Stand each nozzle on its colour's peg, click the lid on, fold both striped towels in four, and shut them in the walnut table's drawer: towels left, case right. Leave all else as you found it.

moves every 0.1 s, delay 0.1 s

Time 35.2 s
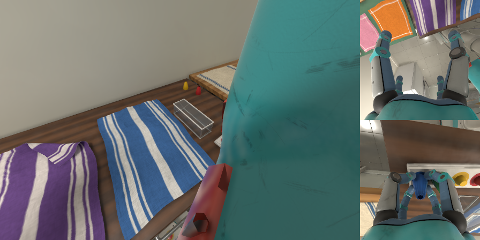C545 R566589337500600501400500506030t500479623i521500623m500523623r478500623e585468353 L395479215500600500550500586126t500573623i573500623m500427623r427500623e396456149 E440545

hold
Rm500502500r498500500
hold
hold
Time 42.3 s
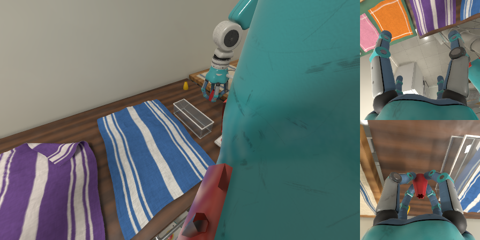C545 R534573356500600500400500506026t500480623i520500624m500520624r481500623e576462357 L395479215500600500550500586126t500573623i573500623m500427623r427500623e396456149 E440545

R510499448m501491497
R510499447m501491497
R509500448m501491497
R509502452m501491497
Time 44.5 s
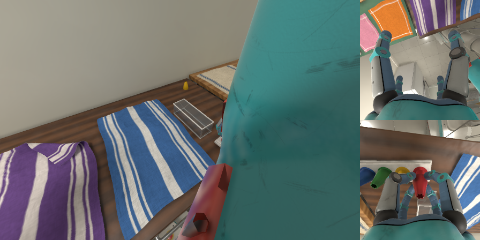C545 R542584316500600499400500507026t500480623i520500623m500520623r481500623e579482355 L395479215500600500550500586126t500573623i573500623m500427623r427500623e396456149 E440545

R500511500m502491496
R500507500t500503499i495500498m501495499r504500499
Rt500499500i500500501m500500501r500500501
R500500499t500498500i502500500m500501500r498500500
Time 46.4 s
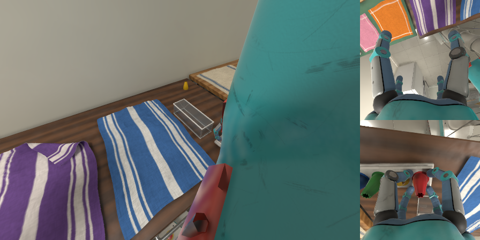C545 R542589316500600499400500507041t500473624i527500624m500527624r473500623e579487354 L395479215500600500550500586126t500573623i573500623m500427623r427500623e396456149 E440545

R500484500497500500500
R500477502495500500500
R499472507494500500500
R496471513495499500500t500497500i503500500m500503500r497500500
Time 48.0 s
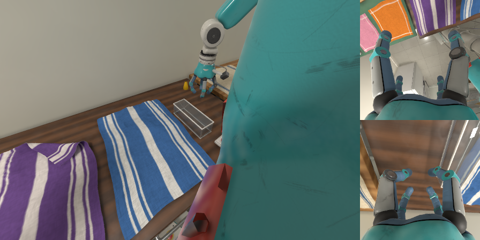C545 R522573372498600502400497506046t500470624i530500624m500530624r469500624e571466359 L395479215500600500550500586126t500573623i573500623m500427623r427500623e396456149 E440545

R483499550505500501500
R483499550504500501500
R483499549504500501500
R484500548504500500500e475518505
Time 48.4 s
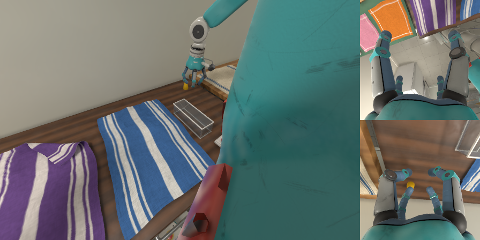C545 R514573394496600508400496506046t500470624i530500624m500530624r469500624e565473361 L395479215500600500550500586126t500573623i573500623m500427623r427500623e396456149 E440545

R485501545504500500500
R486504540504500501500
R490507529503501501500
R495508519
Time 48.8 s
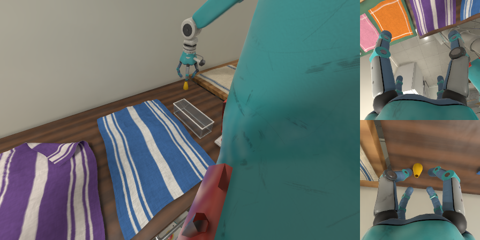C545 R507574412495599513400495506046t500470624i530500624m500530624r469500624e554481363 L395479215500600500550500586126t500573623i573500623m500427623r427500623e396456149 E440545

R498506510502500500500
R500504503
hold
hold
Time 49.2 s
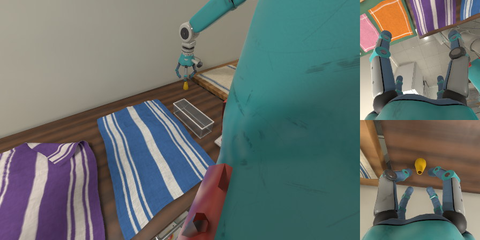C545 R506577416496599515400495506046t500470624i530500624m500530624r469500624e549486362 L395479215500600500550500586126t500573623i573500623m500427623r427500623e396456149 E440545

hold
R501501500t500503499i496500499m500496499r504500499
R502505500t500507498i490500497m500490497r510500497
R503513499t500503499i497500499m500497499r503500499
R504520499t500505499i493500498m500493498r506500498
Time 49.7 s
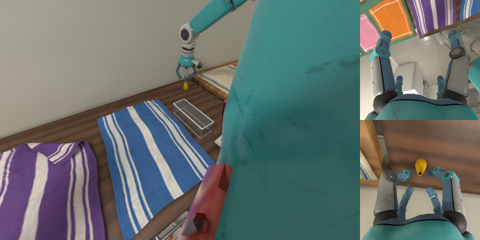C545 R506579416496599515400495506040t500473623i527500623m500527623r473500623e549487362 L395479215500600500550500586126t500573623i573500623m500427623r427500623e396456149 E440545

R503525498t500498501i503500501m500503501r498500501
R502525499
R501521499
R501515499r498500501
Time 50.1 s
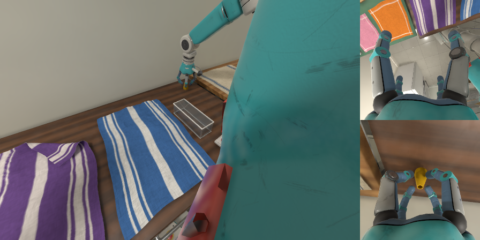C545 R507589416495599515400494506037t500474623i525500622m500525622r475500622e545495360 L395479215500600500550500586126t500573623i573500623m500427623r427500623e396456149 E440545

R501507500
hold
Ri501500501
Rt500504500i498500501m500497500r504500500
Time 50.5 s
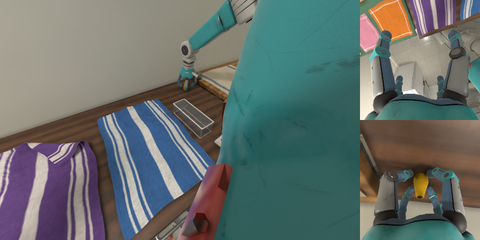C545 R507593416495599515400494506040t500473623i527500622m500527623r473500623e543499359 L395479215500600500550500586126t500573623i573500623m500427623r427500623e396456149 E440545

Rt500505500i497500501m500496500r505500500
R500501499t500505500i496500501m500496500r505500500
Rt500505500i496500500m500496500r505500500
Rt500505500i496500500m500496500r505500500
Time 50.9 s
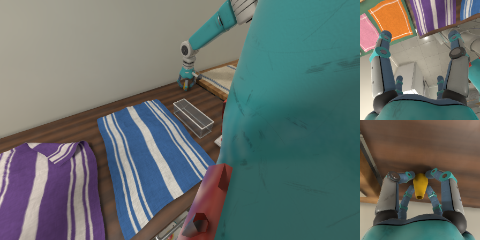C545 R507593416495599515400495506032t500478623i523500623m500523623r477500623e543499359 L395479215500600500550500586126t500573623i573500623m500427623r427500623e396456149 E440545

Rt500505500i496500500m500496500r505500500
Rt500501500i496500501m500501500r506500500
R501500500t500503498i498500499m500496498r504500498
Rt500506497i493500497m500491496r509500495
Rt500508497i491500496m500489496r510500495
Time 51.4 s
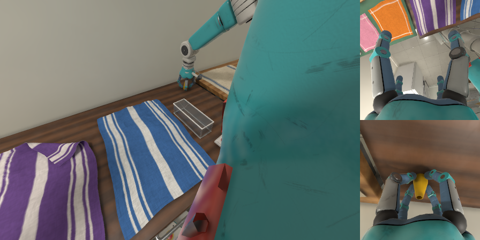C545 R507593416495599515400495506027t500481623i521500623m500522623r481500624e543499359 L395479215500600500550500586126t500573623i573500623m500427623r427500623e396456149 E440545

Rt500507497
hold
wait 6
R501497500
R501493500
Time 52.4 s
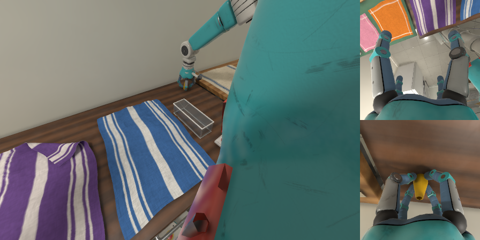C545 R507593416495599515400495506025t500482623i520500622m500521623r481500623e543499358 L395479215500600500550500586126t500573623i573500623m500427623r427500623e396456149 E440545

R500484500
R500474500
R502465499e515470509
R503463495
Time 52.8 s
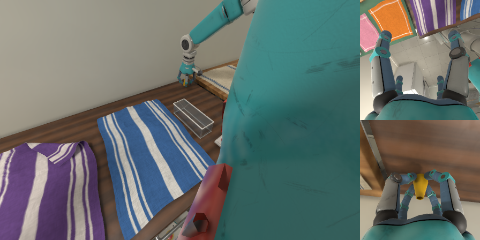C545 R507585416496599515400495506025t500482623i520500622m500521623r481500623e547494360 L395479215500600500550500586126t500573623i573500623m500427623r427500623e396456149 E440545

R507468486
R512476475
R517486465
R520493457
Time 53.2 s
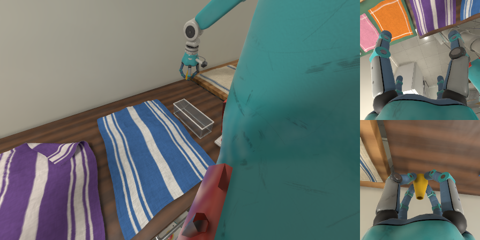C545 R511574408496599516400495506025t500482623i520500622m500521623r481500623e556480362 L395479215500600500550500586126t500573623i573500623m500427623r427500623e396456149 E440545

R522497452
R522498450
R522499450
R522499450
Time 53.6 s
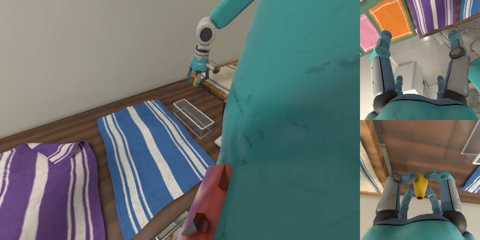C545 R520573388496599515400495506025t500482623i520500622m500521623r481500623e568470360 L395479215500600500550500586126t500573623i573500623m500427623r427500623e396456149 E440545

R523499450
R523499451
R523499451
R522499451
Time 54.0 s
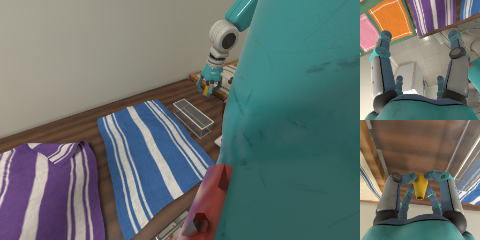C545 R530573366495599515400494506025t500482623i520500622m500521623r481500623e575463358 L395479215500600500550500586126t500573623i573500623m500427623r427500623e396456149 E440545

R522499451
R523499451
R523499451
R522499452
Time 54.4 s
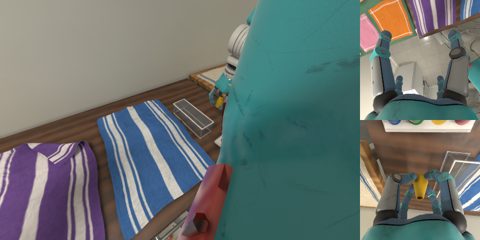C545 R540573345496599515400495506025t500482623i520500622m500521623r481500623e579462355 L395479215500600500550500586126t500573623i573500623m500427623r427500623e396456149 E440545

R520502455
R518504460
R514507470e504520499
R509508481
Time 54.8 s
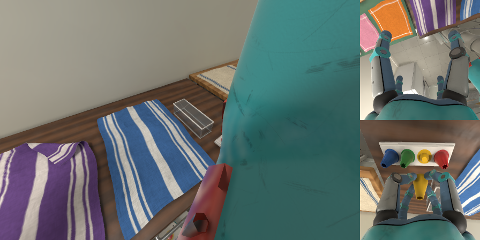C545 R548575327495599515400495506025t500482623i520500622m500521623r481500623e583467354 L395479215500600500550500586126t500573623i573500623m500427623r427500623e396456149 E440545

R504507491
R502505496
hold
hold
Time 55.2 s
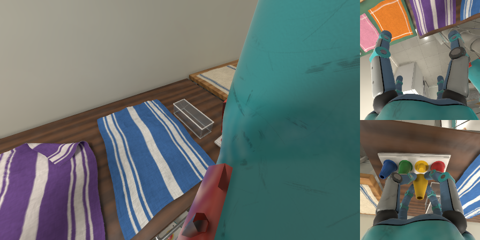C545 R550578323495599515400495506025t500482623i520500622m500521623r481500623e584473354 L395479215500600500550500586126t500573623i573500623m500427623r427500623e396456149 E440545

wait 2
Ri491501496m501491496r509501496
R500499501i491501496m501491496r509501496
Ri491501496m501490496r509501496
Ri491501496m501491496r509501496
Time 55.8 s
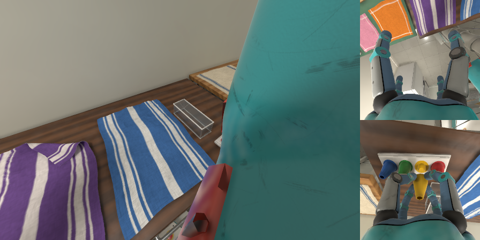C545 R550578323496599515400495506025t500482623i520500622m500521623r481500623e584473354 L395479215500600500550500586126t500573623i573500623m500427623r427500623e396456149 E440545

Ri491501496m501491496r509501496
Ri491501496m501491496r509501496
Ri491501496m501491496r509501496
R501501499i491501496m501491496r509501496
R501505499501501500500i491501496m501491496r509501496
R502511499i491501496m501491496r509501496
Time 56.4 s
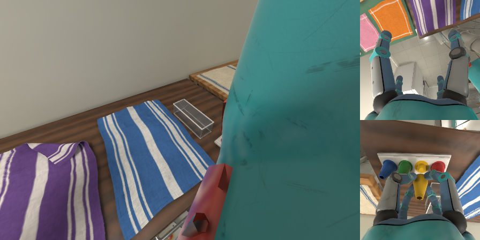C545 R550579323496599515400495506025t500482623i520500622m500521622r481500623e584473354 L395479215500600500550500586126t500573623i573500623m500427623r427500623e396456149 E440545

R502515499i491501496m501491496r509501496
R502517499i491501496m501491496r509501496
R501516499i491501496m501491497r509501496
R501512500i491501496m501491497r509501496
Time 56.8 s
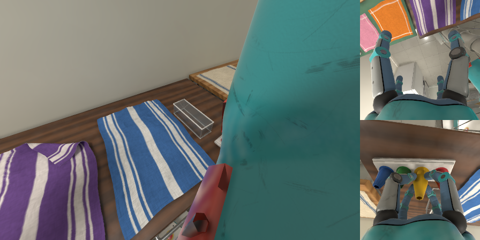C545 R550585323496599515400495506025t500482623i520500622m500521622r481500623e584479353 L395479215500600500550500586126t500573623i573500623m500427623r427500623e396456149 E440545

R501508500t500505498i493501497m501493498r507501497
R500505499t500501499i498500499m500497499r502500499
Rt500499500i501500500m500501500r499500500
Rt500498500i502500500m500502500r498500500
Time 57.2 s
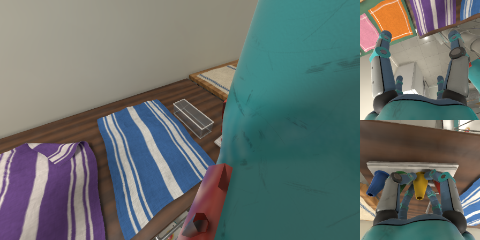C545 R550589323496599515400495506026t500481623i521500622m500521623r480500623e584483352 L395479215500600500550500586126t500573623i573500623m500427623r427500623e396456149 E440545

Rt500497500i503500500m500503500r497500500
Rt500496500i504500500m500504500r496500500
Rt500494500i505500500m500505500r494500500
Rt500495500i503500501m500503500
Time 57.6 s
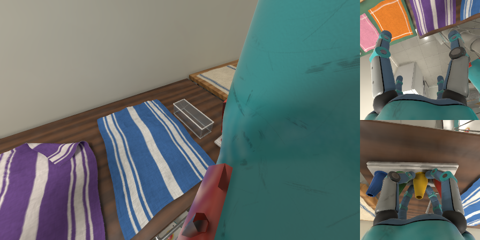C545 R550589323496599515400495506034t500477623i524500622m500525623r477500623e584483352 L395479215500600500550500586126t500573623i573500623m500427623r427500623e396456149 E440545

hold
hold
Ri501500500
hold
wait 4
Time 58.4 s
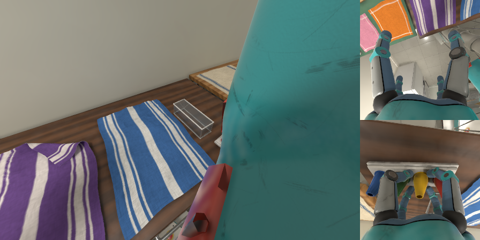C545 R550589323496599515400495506040t500473623i527500623m500527623r473500623e584483352 L395479215500600500550500586126t500573623i573500623m500427623r427500623e396456149 E440545

R501497500499500500500
R501493500498500500500
R500484501496499499500
R499476501494499498500
R497471503493497498500
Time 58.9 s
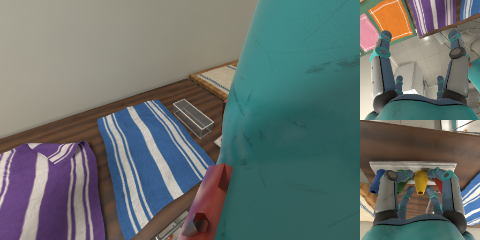C545 R550586323496599512400496506040t500473623i527500623m500527623r473500623e583479353 L395479215500600500550500586126t500573623i573500623m500427623r427500623e396456149 E440545

R495471504492493498500t500495500i504500500m500505500r495500500
R490477506494488498500t500487500i513500500m500513500r487500500
R485485508496484499500t500480500i520500500m500521500r479500500
R482491510498480499500t500475500i525500500m500526500r475500500
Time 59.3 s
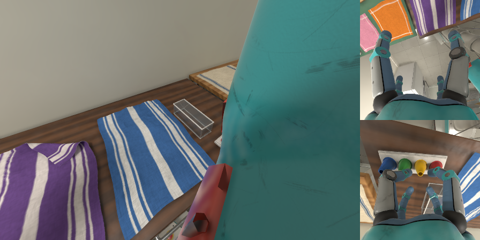C545 R548575325499600502400499496050t500468623i531500623m500531623r469500623e581466355 L395479215500600500550500586126t500573623i573500623m500427623r427500623e396456149 E440545

R480496512499478500500t500477500i525500500m500525500r476500500
R478498511500477500500i517500500
R478498511501477500500r491500499
R478498511500476500500
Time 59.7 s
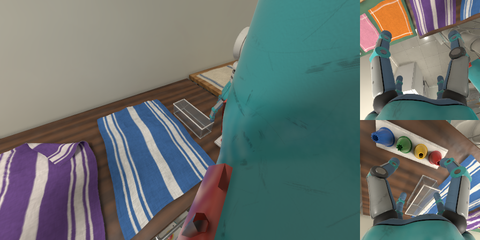C545 R539573329500600500406500466105t500440623i559500624m500559624r441500624e578465356 L395479215500600500550500586126t500573623i573500623m500427623r427500623e396456149 E440545

R478498512500476500500m500501500
R478498512500477500500
R479498511500477500500
R479498511500476501500
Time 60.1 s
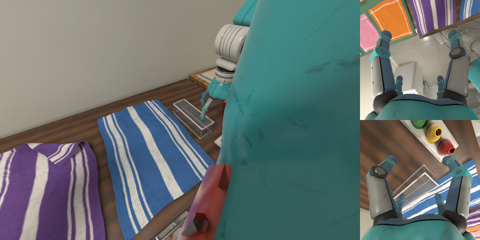C545 R530572334500600500423500436110t500438623i562500624m500562623r438500623e573467359 L395479215500600500550500586126t500573623i573500623m500427623r427500623e396456149 E440545

R478497511501476501500
R478497511501477500500
R479498511500477500500
R480499511500478500500
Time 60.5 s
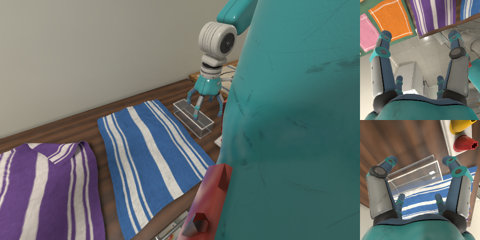C545 R520572339500600500450500413110t500438623i562500624m500562623r438500623e568469360 L395479215500600500550500586126t500573623i573500623m500427623r427500623e396456149 E440545

R481500510500479500500
R485502507500483500500
R489503505500488500500
R494503503500494501500
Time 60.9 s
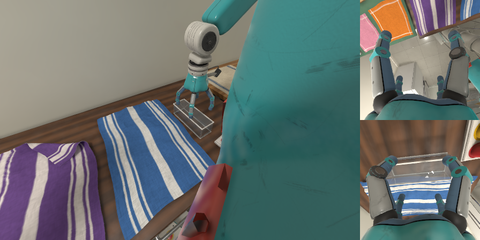C545 R512572343500600500478500402110t500438623i562500624m500562623r438500623e563472362 L395479215500600500550500586126t500573623i573500623m500427623r427500623e396456149 E440545

R498501502500498501500
hold
hold
R500499499
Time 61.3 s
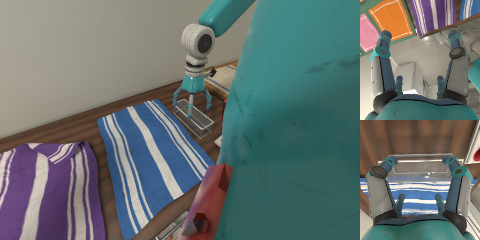C545 R510573344500600500484499401110t500438623i562500624m500562623r438500623e562473362 L395479215500600500550500586126t500573623i573500623m500427623r427500623e396456149 E440545

Re496498501
hold
hold
R502502500500499500500
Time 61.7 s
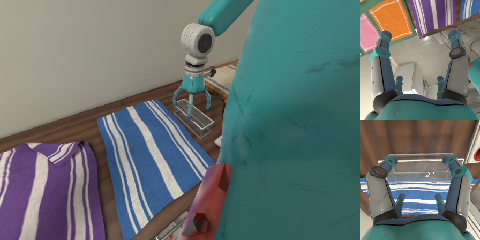C545 R510573344499600500484500401110t500438623i562500624m500562623r438500623e561472362 L395479215500600500550500586126t500573623i573500623m500427623r427500623e396456149 E440545

R503506500
R503514499501498499500
R502521499501498499500
R501523500
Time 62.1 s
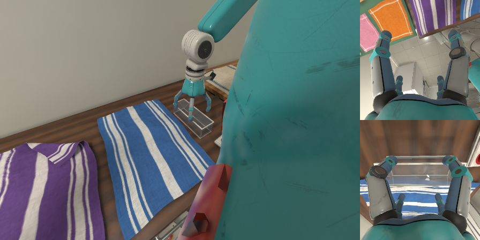C545 R511578344500600500486500401110t500438623i562500624m500562623r438500623e560474363 L395479215500600500550500586126t500573623i573500623m500427623r427500623e396456149 E440545

R501520500t500505500i497500500m500496500r504500500
R501512499i496500500r505500500
R501505499m500496500r505500500
Rt500502500i496500500m500495500r505500500
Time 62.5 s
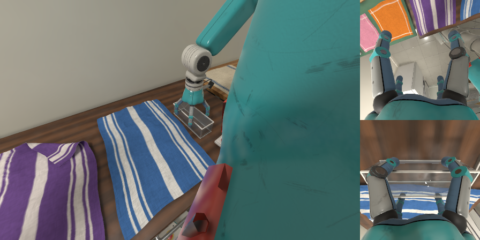C545 R511585344500600500486500401103t500442623i559500623m500559623r441500623e558480362 L395479215500600500550500586126t500573623i573500623m500427623r427500623e396456149 E440545

Ri496500500r505500500
Rt500502500i496500500m500495500r505500500
Rt500502500i496500500m500495500r505500500
Rt500503500i496500500m500495500r506500500
Rt500503500i496500500m500495500r505500500
Rt500504500i496500500m500495500r505500500
Rt500499500i499500500m500499500r502500500
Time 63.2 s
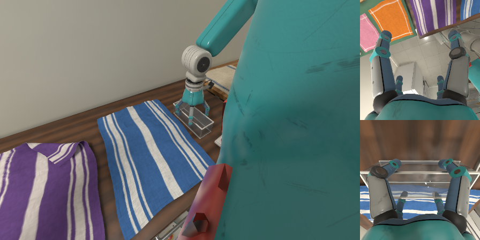C545 R511586344500600500486500401091t500446623i553500623m500551623r450500623e558481362 L395479215500600500550500586126t500573623i573500623m500427623r427500623e396456149 E440545

Rt500505500i491500500m500491500r510500500
Rt500512500i482500499m500483499r518500499
Rt500516499i477500498m500477497r523500497
R500496500
R500493500i478500498m500479497
R501484500
R501475499
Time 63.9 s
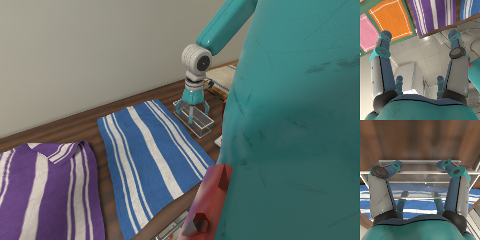C545 R511585344500600501486501401086t500448623i551500623m500548623r452500623e558480362 L395479215500600500550500586126t500573623i573500623m500427623r427500623e396456149 E440545

R502467499500501500500
R504464498500504500500
R510469496500510500500
R517477493500516500500
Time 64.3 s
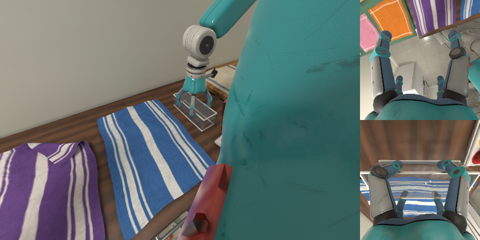C545 R512572344500600501484501401086t500448623i551500623m500548623r452500623e562471362 L395479215500600500550500586126t500573623i573500623m500427623r427500623e396456149 E440545

R525487490500524500500
R530494488500529500500
R533498487500532500500
R533499487500533500500
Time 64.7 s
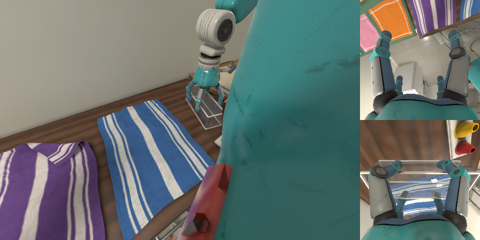C545 R521566340500600501453501412086t500448623i551500623m500548623r452500623e570464360 L395479215500600500550500586126t500573623i573500623m500427623r427500623e396456149 E440545

R534499487499533500500
R534499487499533500500
R534499487500533500500
R533499486500533500500
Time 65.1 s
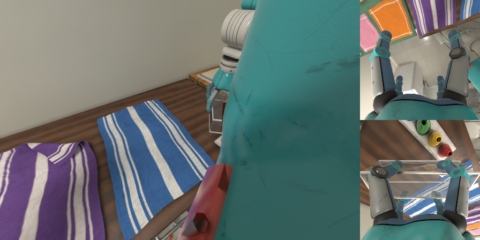C545 R536566335500600500417500445086t500448623i551500623m500548623r452500623e577458356 L395479215500600500550500586126t500573623i573500623m500427623r427500623e396456149 E440545

R532499487500532500500
R530500488500530500500
R523501490500524500500
R517502493500517500500
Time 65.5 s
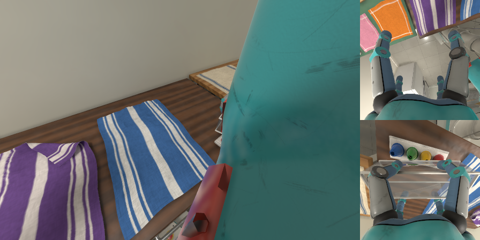C545 R549566329500600500401500488086t500448623i551500623m500548623r452500623e581453353 L395479215500600500550500586126t500573623i573500623m500427623r427500623e396456149 E440545

R510502496500510500500
R505501499
hold
hold
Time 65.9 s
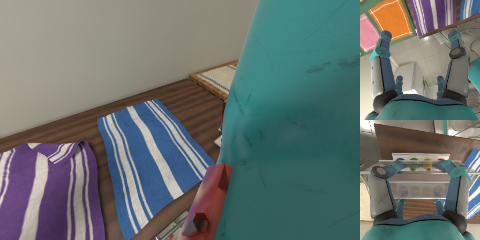C545 R554567327500600500400500505086t500448623i551500623m500548623r452500623e582453352 L395479215500600500550500586126t500573623i573500623m500427623r427500623e396456149 E440545

hold
R500500499500501500500
R499502498
R499507497
R500511497
